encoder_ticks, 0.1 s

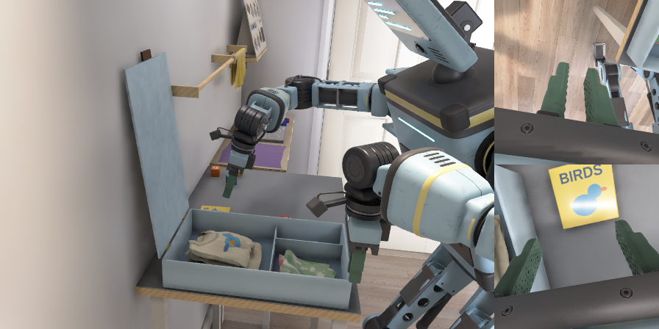R joints 109 45 -91 102 -109 81 71, 559 -234 112, 26 -5 -97, -21 -98 0, 78. L joints 120 65 -91 131 -86 91 -129, 375 270 179, 0 0 -100, -27 -96 0, 18. Torso joints 428. Base. Camera 663 890 648, -13 -92 -38, -99 12 4
3284,2556,1015,3204,806,2967,2854,78,3413,2783,1009,3542,1072,3087,582,18,428,0,0,2048

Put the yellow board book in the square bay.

3274,2551,1014,3173,811,2957,2830,92,3413,2783,1009,3542,1072,3087,582,18,428,0,0,2048
